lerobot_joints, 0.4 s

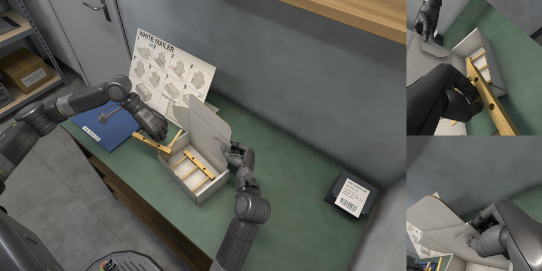R joints 41 21 -8 93 67 -58 50, 612 -125 195, 13 96 -26, 99 -14 0, 1, tips 16 39 123, 21 55 125, 4 55 123, -12 55 119, -27 54 109. L joints 76 38 -59 89 94 -76 -44, 526 119 119, 14 0 -99, -6 100 -1, 4, tips 15 -35 125, 19 -54 126, 4 -54 125, -13 -51 122, -27 -50 109. Torso joints 267. Base. Camera 221 -351 862, 46 38 -81, 63 -77 0
{"right_j1.pos": 41.2, "right_j2.pos": 21.3, "right_j3.pos": -8.1, "right_j4.pos": 92.8, "right_j5.pos": 67.1, "right_j6.pos": -58.0, "right_j7.pos": 49.6, "right_grip.pos": 1, "right_thumb_x.pos": 15.8, "right_thumb_y.pos": 38.7, "right_thumb_z.pos": 123.5, "right_index_x.pos": 21.1, "right_index_y.pos": 55.1, "right_index_z.pos": 125.2, "right_middle_x.pos": 4.0, "right_middle_y.pos": 54.9, "right_middle_z.pos": 123.0, "right_ring_x.pos": -11.8, "right_ring_y.pos": 55.2, "right_ring_z.pos": 119.4, "right_little_x.pos": -27.2, "right_little_y.pos": 54.2, "right_little_z.pos": 109.1, "left_j1.pos": 75.7, "left_j2.pos": 37.9, "left_j3.pos": -59.0, "left_j4.pos": 88.7, "left_j5.pos": 94.4, "left_j6.pos": -75.9, "left_j7.pos": -44.2, "left_grip.pos": 4, "left_thumb_x.pos": 14.7, "left_thumb_y.pos": -35.0, "left_thumb_z.pos": 124.7, "left_index_x.pos": 19.4, "left_index_y.pos": -53.9, "left_index_z.pos": 126.0, "left_middle_x.pos": 4.0, "left_middle_y.pos": -53.5, "left_middle_z.pos": 125.0, "left_ring_x.pos": -12.8, "left_ring_y.pos": -50.6, "left_ring_z.pos": 121.5, "left_little_x.pos": -27.2, "left_little_y.pos": -50.3, "left_little_z.pos": 108.8, "t1.pos": 266.9, "forward.pos": 0.0, "left.pos": 0.0, "turn_left.pos": 0.0}

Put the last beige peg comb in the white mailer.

{"right_j1.pos": 40.9, "right_j2.pos": 21.2, "right_j3.pos": -8.1, "right_j4.pos": 92.7, "right_j5.pos": 67.0, "right_j6.pos": -57.9, "right_j7.pos": 49.5, "right_grip.pos": 0, "right_thumb_x.pos": 14.0, "right_thumb_y.pos": 52.3, "right_thumb_z.pos": 118.4, "right_index_x.pos": 20.6, "right_index_y.pos": 47.2, "right_index_z.pos": 122.3, "right_middle_x.pos": 4.4, "right_middle_y.pos": 49.0, "right_middle_z.pos": 120.0, "right_ring_x.pos": -11.5, "right_ring_y.pos": 53.4, "right_ring_z.pos": 118.4, "right_little_x.pos": -27.0, "right_little_y.pos": 54.1, "right_little_z.pos": 109.1, "left_j1.pos": 79.8, "left_j2.pos": 20.0, "left_j3.pos": -62.4, "left_j4.pos": 74.3, "left_j5.pos": 95.1, "left_j6.pos": -79.9, "left_j7.pos": -56.3, "left_grip.pos": 0, "left_thumb_x.pos": 13.3, "left_thumb_y.pos": -55.4, "left_thumb_z.pos": 116.8, "left_index_x.pos": 19.4, "left_index_y.pos": -38.9, "left_index_z.pos": 119.0, "left_middle_x.pos": 4.4, "left_middle_y.pos": -49.9, "left_middle_z.pos": 123.0, "left_ring_x.pos": -11.8, "left_ring_y.pos": -48.6, "left_ring_z.pos": 120.5, "left_little_x.pos": -27.1, "left_little_y.pos": -50.2, "left_little_z.pos": 108.7, "t1.pos": 267.7, "forward.pos": 0.0, "left.pos": 0.0, "turn_left.pos": 0.0}
